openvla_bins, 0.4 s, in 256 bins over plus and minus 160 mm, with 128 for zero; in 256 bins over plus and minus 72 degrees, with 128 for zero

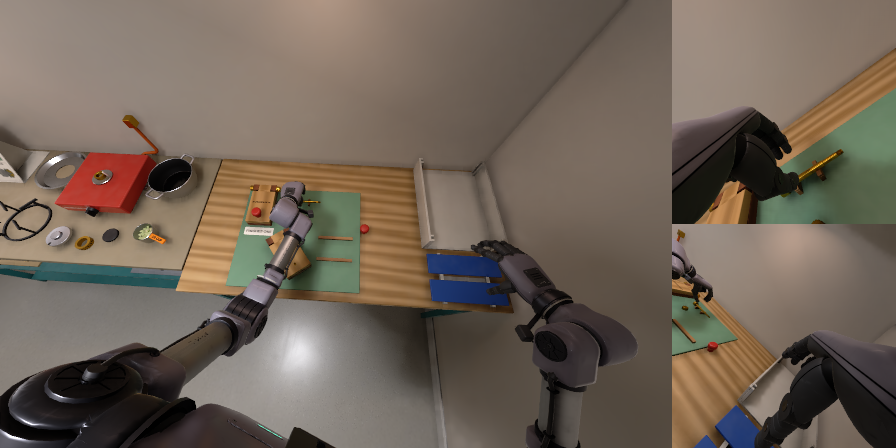R 385 116 579, -7 11 99, -21 -97 9, 96, tips 15 -12 123, 26 105 124, 5 106 125, -16 106 122, -40 102 103. L -141 -109 912, 2 14 99, -5 99 -14, 27, tips 15 -26 124, 22 -67 125, 5 -67 125, -11 -40 66, -27 -37 59. Base. Camera 1720, 0 -43 -90

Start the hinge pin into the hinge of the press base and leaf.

128 128 128 128 128 128 255 128 128 128 128 128 128 128 128 128 128 128 128 128 128 128 128 129 136 128 128 128 67 128 128 128 128 129 128 128 128 128 128 128 128 128 128 128 128 128 128
